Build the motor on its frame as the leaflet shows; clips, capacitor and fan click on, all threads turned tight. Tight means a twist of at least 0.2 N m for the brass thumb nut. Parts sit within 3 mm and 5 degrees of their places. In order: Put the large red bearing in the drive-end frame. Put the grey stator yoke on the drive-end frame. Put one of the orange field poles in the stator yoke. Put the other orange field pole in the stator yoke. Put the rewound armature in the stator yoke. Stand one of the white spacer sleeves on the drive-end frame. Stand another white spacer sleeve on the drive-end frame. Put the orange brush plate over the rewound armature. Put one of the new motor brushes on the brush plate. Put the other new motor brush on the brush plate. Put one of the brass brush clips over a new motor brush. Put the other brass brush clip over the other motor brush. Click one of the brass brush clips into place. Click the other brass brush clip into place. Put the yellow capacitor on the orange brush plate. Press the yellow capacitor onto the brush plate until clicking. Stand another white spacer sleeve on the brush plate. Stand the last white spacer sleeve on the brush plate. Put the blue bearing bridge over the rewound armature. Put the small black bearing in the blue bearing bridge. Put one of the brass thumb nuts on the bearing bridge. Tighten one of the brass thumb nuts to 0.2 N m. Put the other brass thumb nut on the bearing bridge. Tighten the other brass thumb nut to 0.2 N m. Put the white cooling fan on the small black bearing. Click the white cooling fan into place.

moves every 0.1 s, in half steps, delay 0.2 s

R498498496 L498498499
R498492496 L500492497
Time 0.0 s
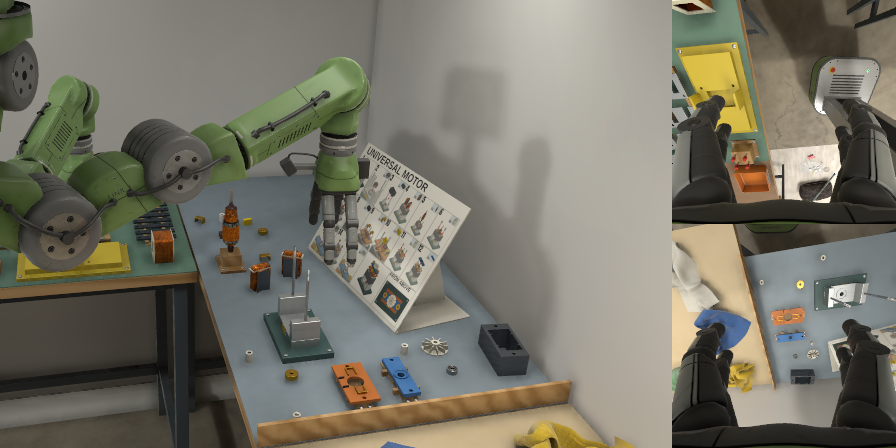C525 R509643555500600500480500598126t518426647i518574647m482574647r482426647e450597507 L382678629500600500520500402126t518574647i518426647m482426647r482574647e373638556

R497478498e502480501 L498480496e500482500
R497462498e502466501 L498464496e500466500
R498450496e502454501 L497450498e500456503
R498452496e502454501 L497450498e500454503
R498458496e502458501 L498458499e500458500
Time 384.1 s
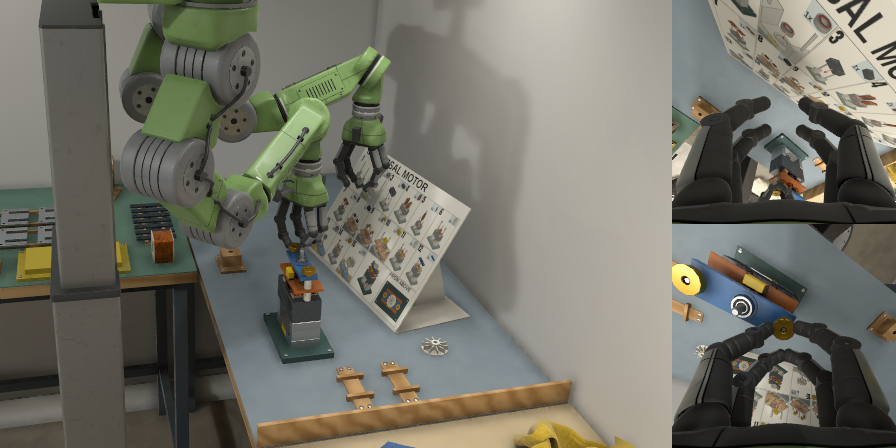C525 R495678617499600499428500569018t518483646i518517646m482505645r482496645e461637552 L525664672500600500590500456030t519523647i518477647m482477647r482523647e454624650

R500498497500520500500
R501498498500520500500
R500498497500520500500
R498500499500496500500
hold
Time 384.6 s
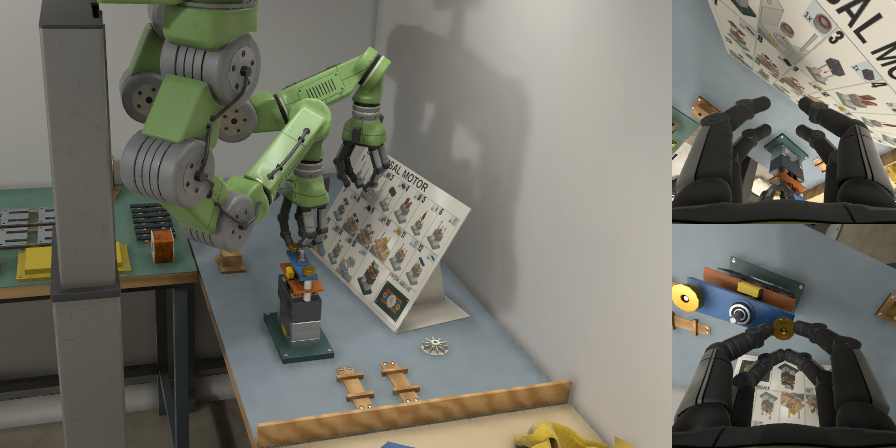C525 R496678617499600500441500581018t518483646i518517646m482505645r482496645e461638552 L525664672500600500590500456030t519523647i518477647m482477647r482523647e454624650

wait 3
R498498499t501524488i499465481m500468478r500532478
Rt500509497i500487495m500488494r500512494
Rt500499500i500500501m500501500r500499500
Rt500499500i500501500
Rt500498500i500501500m500501500r500499500
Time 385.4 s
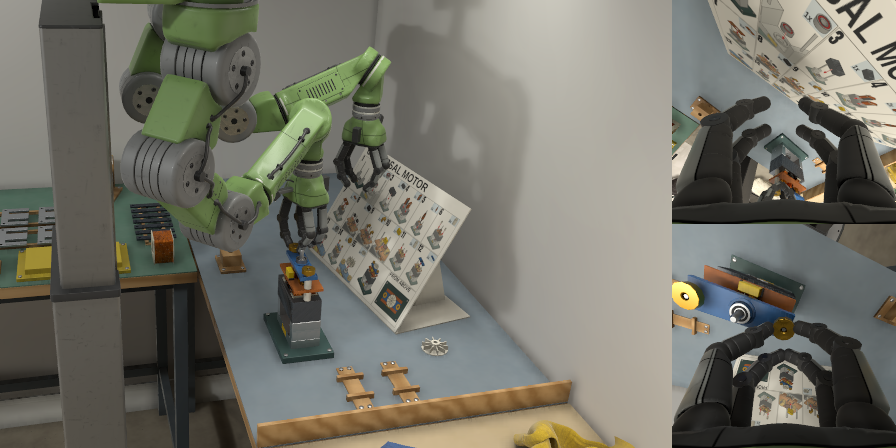C525 R496678617499600499436500577022t518481646i518519647m482507646r482494646e461637552 L525665672500600500590500456030t519523647i518477647m482477647r482523647e454624650

Ri500501499m500501499r500499499
Rt500495500i500505500m500506500r500494500
Rt500493500i500507500m500514501r500486501
Rt501495500i500505500r500486501
Rt501499500i500501500m500509501
Rt500502500i500497500m500504500r500495500
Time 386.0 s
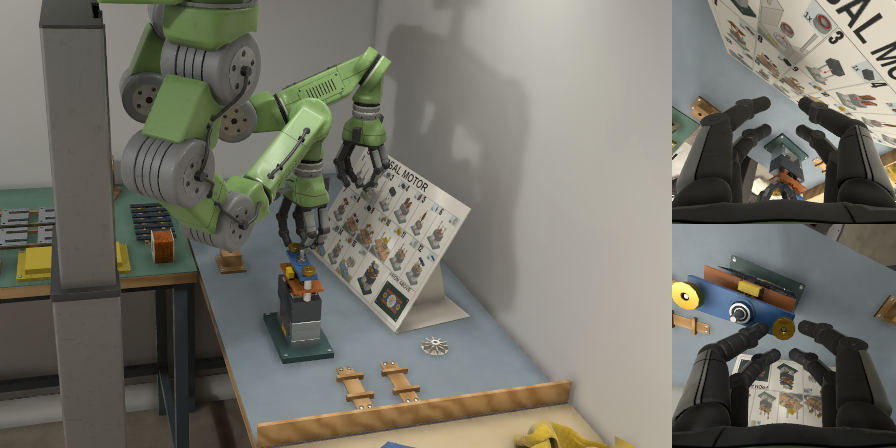C525 R496678617499600499437500577035t518474646i518526647m482518647r482482646e461637552 L525665672500600500590500456030t519523647i518477647m482477647r482523647e454624650

Rt500503500i500497500m500502500
hold
Rr500499500
hold
R498496499
R498480499e500478500
R501458498
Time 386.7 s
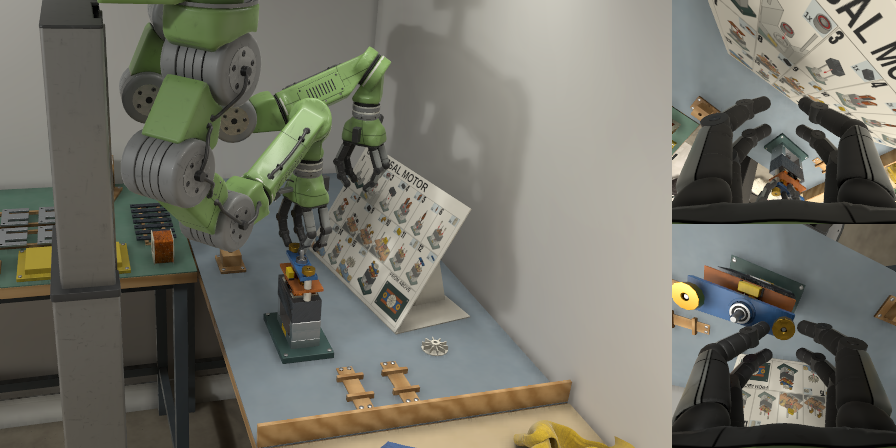C525 R496678617499600499437500577030t518477646i518523647m482522647r482477647e461637552 L525665672500600500590500456030t519523647i518477647m482477647r482523647e454624650

R514438495500494500500
R531432488500486500500t500497500i500503500m500504500r500497500
R560442482500476500500t500491500i500509500m500509500r500491500
R584466477500466500500t500491500i500510500m500510500r500490500
R595496476501462498500r500493500
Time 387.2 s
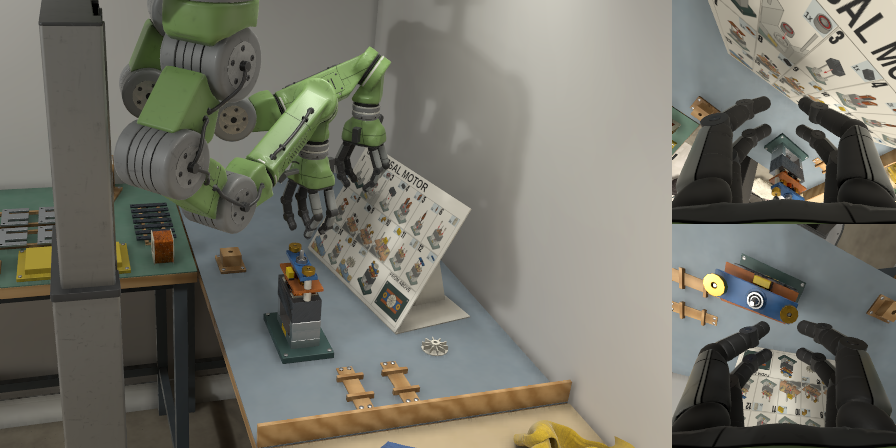C525 R500665616499600500432500573033t518475646i518524647m482524647r482476647e463626554 L525665672500600500590500456030t519523647i518477647m482477647r482523647e454624650

R595522476501462498500
R588546475501464498500t500499500
R581558478501466498500
R574568480500468497500
R571574481500470497500
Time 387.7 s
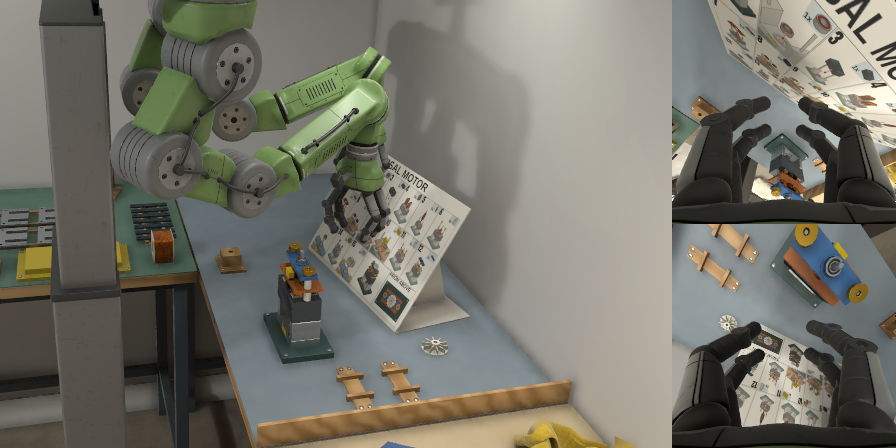C525 R527670609498600500410499544050t518467646i518533647m482533647r482467647e472626559 L525665672500600500590500456030t519523647i518477647m482477647r482523647e454624650

R569578481502472497500
R567578483502472497500
R567580483502472497500
R567580483501472498500
R565580483501474498500
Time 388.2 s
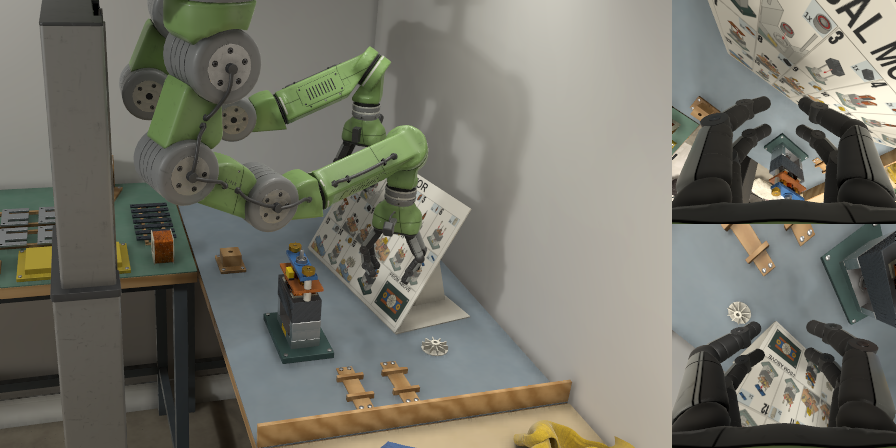C525 R544688605499600500402499521050t518467646i518533647m482533647r482467647e482632563 L525664672500600500590500456030t519523647i518477647m482477647r482523647e454624650

R565576483501474496500
R559570484501476496500
R551560488502478497500
R536544492502484497500
R525530493501490498500
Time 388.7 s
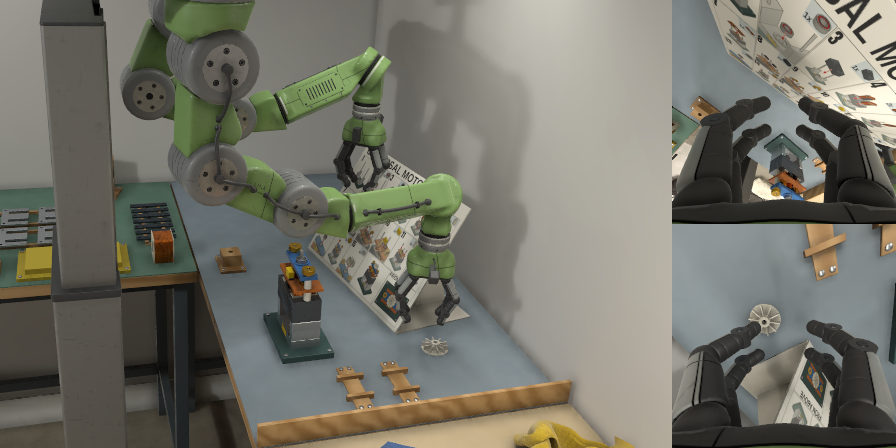C525 R561708600499600500400499498050t518467646i518533647m482533647r482467647e494634566 L525665672500600500590500456030t519523647i518477647m482477647r482523647e454624650

R510516497
R503504500500498497500
hold
R497498500501500498500
hold
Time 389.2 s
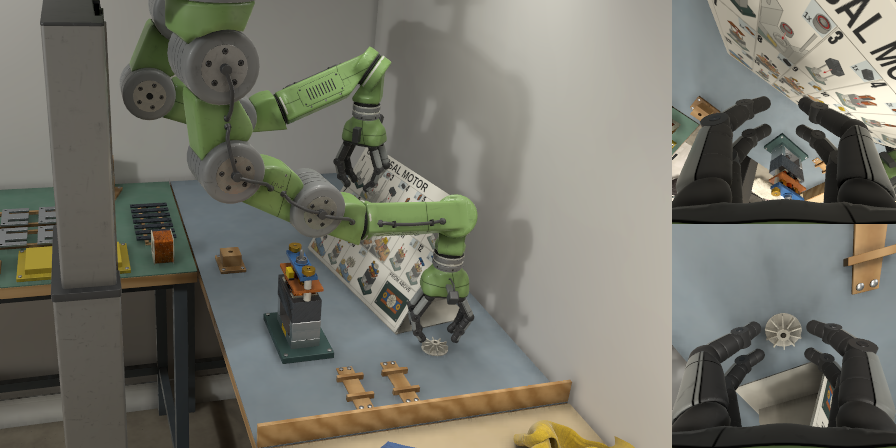C525 R566714599500600500400500490050t518467646i518533647m482533647r482467647e498634567 L525665672500600500590500456030t519523647i518477647m482477647r482523647e454624650

hold
R500512500
R500524503
R499528502
R499522502
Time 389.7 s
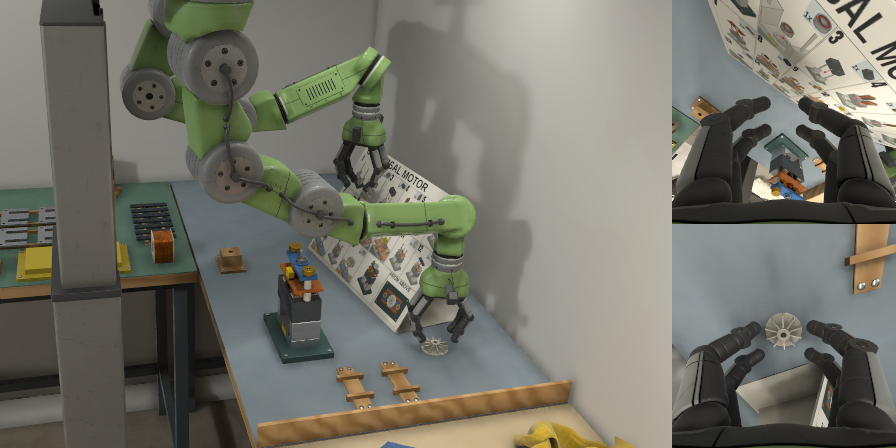C525 R566716600500600500400500491050t518467646i518533647m482533647r482467647e498635567 L525665672500600500590500456030t519523647i518477647m482477647r482523647e454624650

R497516498
R498510499
R498504499
hold
hold
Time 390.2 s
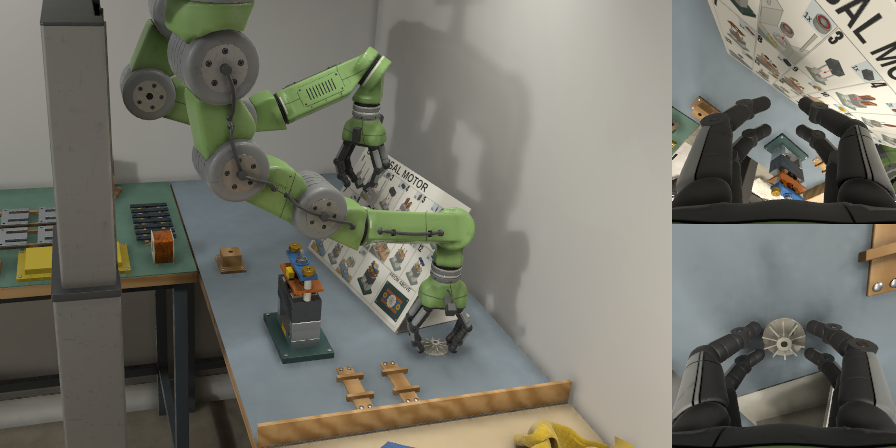C525 R566721600500600500400500491050t518467646i518533647m482533647r482467647e499636567 L525665672500600500590500456030t519523647i518477647m482477647r482523647e454624650

Rt500505500i500495500m500495500r500505500
hold
Rt500505500i500495500m500495500r500505500
Rt500505500i500495500m500494500r500505500
Rt500505500i500495500m500495500r500505500
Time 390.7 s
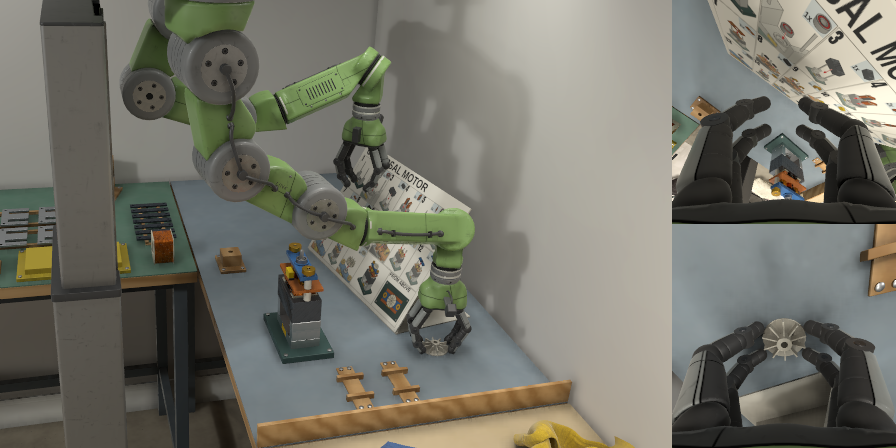C525 R566721600500600500400500491040t518473646i518528647m482528647r482472647e499636567 L525665672500600500590500456030t519523647i518477647m482477647r482523647e454624650

Rt500505500i500495500m500495500r500505500
Rt500505500i500495500m500494500r500505500
Rt500505500i500495500m500494500r500505500
Rt500501499i500498499m500497499r500502499
Rt500504498i500493497m500492497r500507497
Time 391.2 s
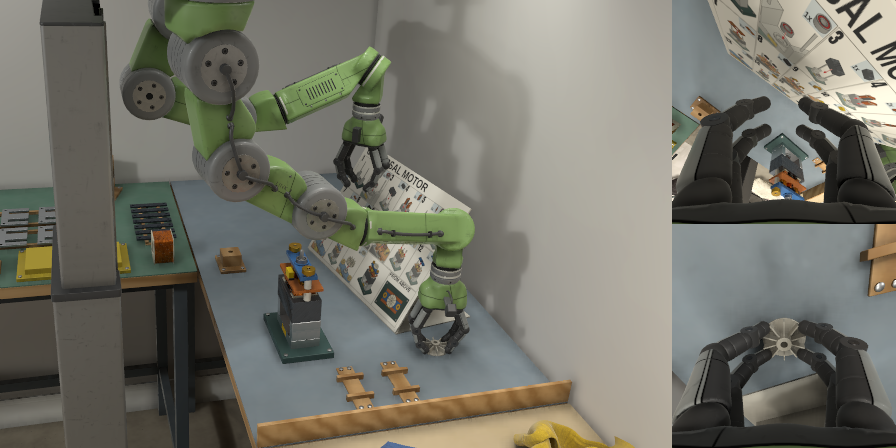C525 R566720600500600501400500491029t518478647i518523647m482523648r482477647e499636567 L525665672500600500590500456030t519523647i518477647m482477647r482523647e454624650

Rt500507497i500488496m500487495r500512496
Rt500509498i500486496m500485495r500515496
Rt500509498
Rt500505499i500490497m500490497r500510497
Rt500505498
hold
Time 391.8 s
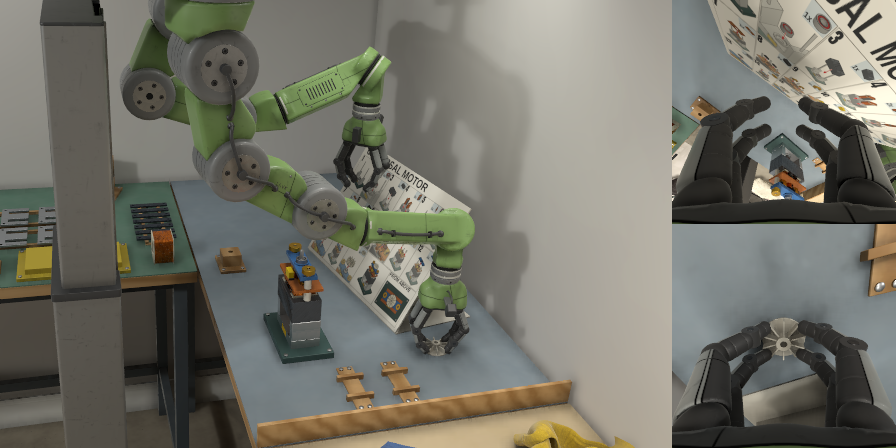C525 R566721600500600500400500491028t519479646i518523647m482523647r482477647e499636567 L525665672500600500590500456030t519523647i518477647m482477647r482523647e454624650

hold
R498478499
R496454499
R484430501498498499500
R467418501t500506498i500489496m500488496r500512496
